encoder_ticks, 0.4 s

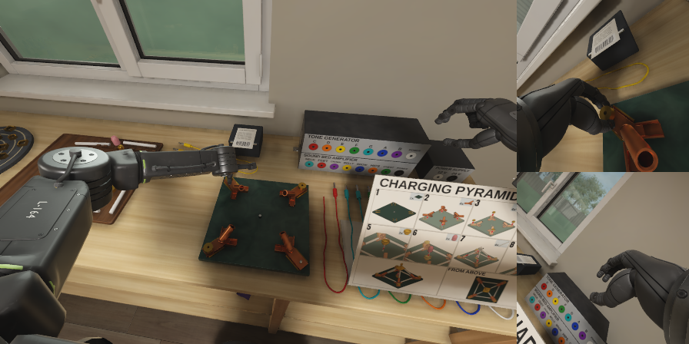R joints 86 92 -81 126 64 -19 30, 511 -289 371, 58 27 -76, 69 32 64, 28, tips 13 19 105, 20 59 105, 5 60 105, -8 34 55, -18 33 50. L joints 73 32 -102 80 38 -63 93, 614 181 41, 0 0 -100, -92 -39 1, 25, tips 12 -21 105, 20 -56 106, 5 -62 106, -8 -34 55, -18 -32 50. Torso joints 741. Base. Head 8 48. Camera 132 10 629, 66 9 -74, 14 -99 0
3026,3097,1126,3485,2776,1831,2388,28,13,19,105,20,59,105,5,60,105,-8,34,55,-18,33,50,2880,2413,893,2964,2482,1326,3102,25,12,-21,105,20,-56,106,5,-62,106,-8,-34,55,-18,-32,50,741,0,0,2048,2139,2594

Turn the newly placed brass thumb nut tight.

3026,3097,1126,3485,2776,1831,2388,28,13,19,105,20,59,105,5,60,105,-8,34,55,-18,33,50,2866,2373,917,2927,2486,1227,3194,0,16,-48,94,18,-42,101,4,-48,100,-8,-34,52,-18,-32,48,741,0,0,2048,2140,2594
